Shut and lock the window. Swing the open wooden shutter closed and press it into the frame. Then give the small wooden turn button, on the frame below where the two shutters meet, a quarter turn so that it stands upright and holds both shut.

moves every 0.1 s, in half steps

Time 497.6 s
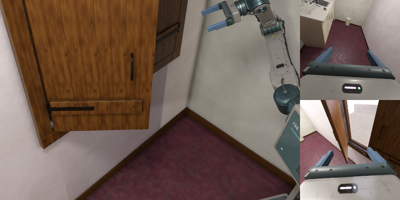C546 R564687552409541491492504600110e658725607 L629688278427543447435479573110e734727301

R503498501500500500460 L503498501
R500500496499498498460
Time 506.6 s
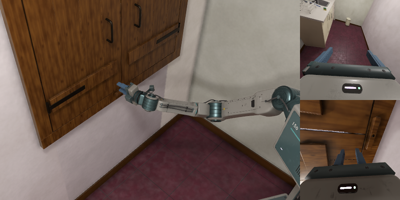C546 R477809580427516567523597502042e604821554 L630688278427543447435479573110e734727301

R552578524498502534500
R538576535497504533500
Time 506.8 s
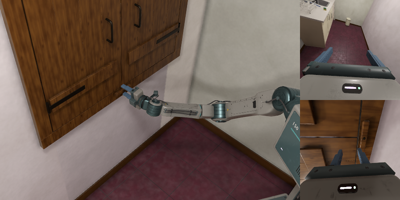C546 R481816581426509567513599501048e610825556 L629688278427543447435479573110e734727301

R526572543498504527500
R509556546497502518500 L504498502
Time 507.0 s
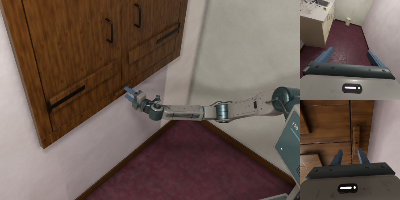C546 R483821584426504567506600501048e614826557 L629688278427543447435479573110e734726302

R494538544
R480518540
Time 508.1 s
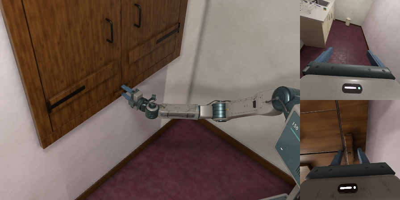C546 R479828594427500568500600500048e610824556 L629688278427543447435479573110e734727301

hold
R501498502500500500460
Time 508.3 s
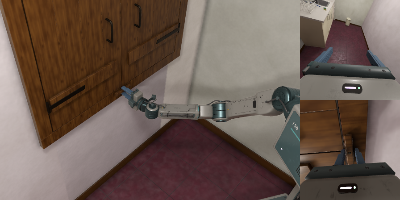C546 R479828594427500568500600500022e610824556 L629688278427543447435479573110e734727301

R501500502500500500478
R501500502502500499500
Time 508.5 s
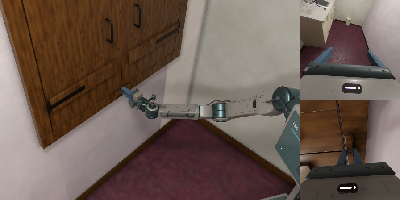C546 R479827594427500568500600500022e610824556 L629688278427543447435479573110e734727301

R501500502512500488500
R501500502526500477500
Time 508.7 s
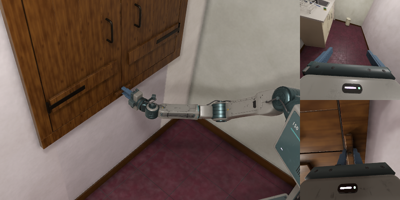C546 R479827594427500568503600503022e610824556 L629688278427543447435479573110e734727301

R501500502545500458500
R501500502561500443500
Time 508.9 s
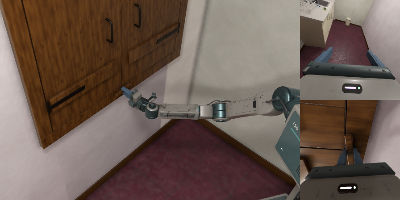C546 R479827594427500568515598516022e610824556 L629688278427543447435479573110e734727301

R501500502576500429500
R501500502586500421500
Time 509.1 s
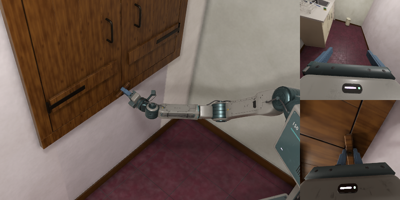C546 R479827594427500568534586537022e609824556 L629688278427543447435479573110e734727301

R501500502590500417500
R501500502590500417500
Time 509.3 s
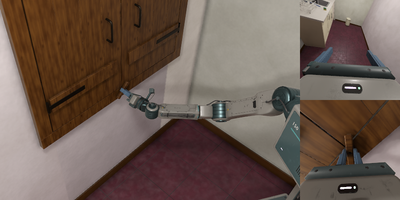C546 R479827594427500568553563557022e609824556 L629688278427543447435479573110e734727301

R501500502584500420500
R501500502577500427500
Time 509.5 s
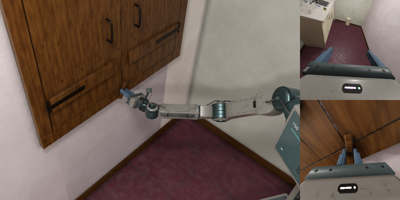C546 R479827594427500568564534569022e610824556 L629688278427543447435479573110e734727301

R501500502560500442500
R501500502545500458500
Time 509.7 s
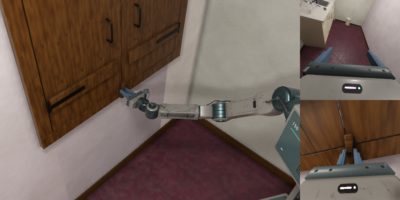C546 R479827594426500568567510573022e610824556 L629688278427543447435479573110e734727301

R501500502525500475500
hold
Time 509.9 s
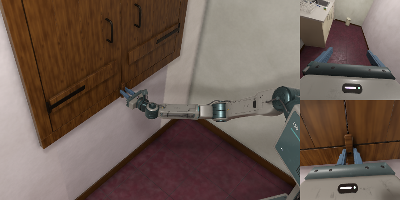C546 R479827594426500568568500574022e610824556 L629688278427543447435479573110e734727301

R501500502504500495500
hold
hold
R501500502503500498523
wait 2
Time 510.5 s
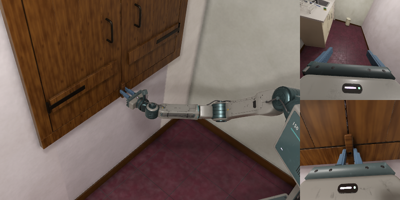C546 R479827594426500568568500574022e610824556 L629688278427543447435479573110e734727301

hold
hold
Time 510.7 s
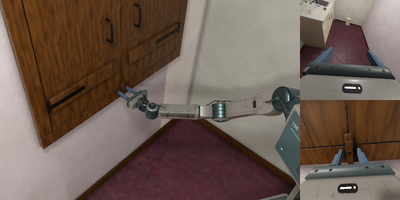C546 R479828594426500568568499573045e610824556 L629688278427543447435479573110e734727301

hold
R503496498500500500503
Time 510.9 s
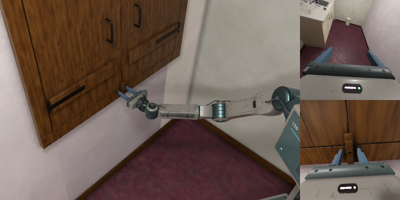C546 R479828594426500568568498573045e610824556 L629688278427543447435479573110e734727301

R509496492
R520496483500500500509
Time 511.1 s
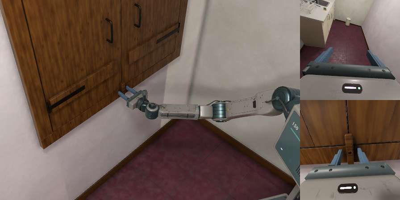C546 R479828594426500568568498574048e610824556 L629688278427543447435479573110e734727301

R540496466
R560494449500500500511
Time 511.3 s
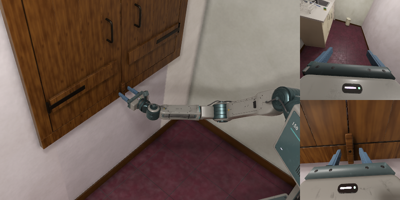C546 R481828592426500568568498573057e612825557 L629688278427543447435479573110e734727301

R575488435
R583482428500500500509
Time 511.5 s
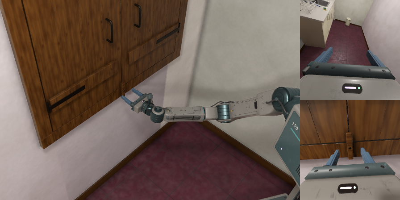C546 R487827586426500568568498574068e618828558 L629688278427543447435479573110e734727301

R581478429
R574476433500500500503
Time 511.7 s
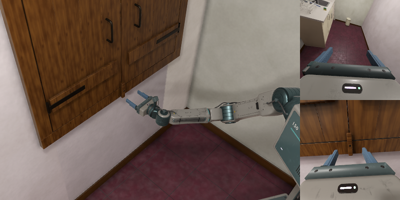C546 R493826581426500568568498574077e624830559 L629688278427543447435479573110e734727301

R557478448
R541484463
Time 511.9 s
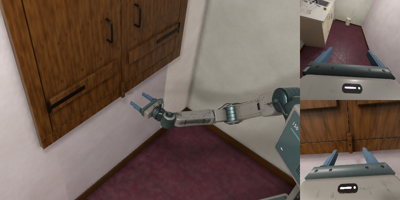C546 R500824575426500568568498574080e628831559 L629688278427543447435479573110e734727301

R522490482
hold
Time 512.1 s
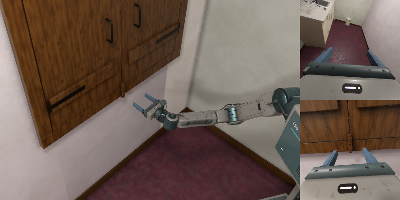C546 R502823572426500568568498574080e630832559 L629688278427543447435479573110e734727301

hold
hold
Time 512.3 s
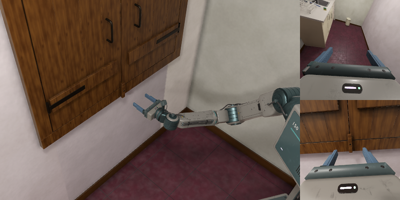C546 R502823572426500568568498574080e630832559 L629688278427543447435479573110e734727301

hold
R503498501
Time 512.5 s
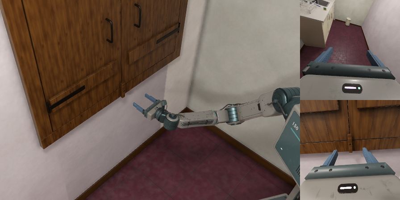C546 R502823572426500568568498574080e630832559 L629688278427543447435479573110e734727301

hold
hold
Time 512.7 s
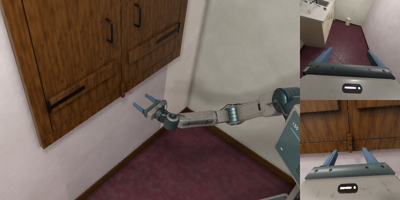C546 R503823572426500568568498574080e630832559 L629688278427543447435479573110e734727301

hold
hold
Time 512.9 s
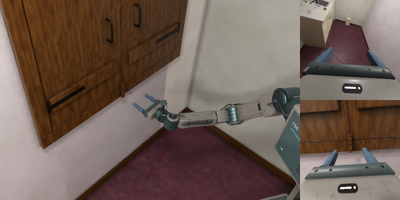C546 R503823572426500568568498574080e630832559 L629688278427543447435479573110e734727301

hold
hold
hold
hold
hold
hold
hold
R501498502
done
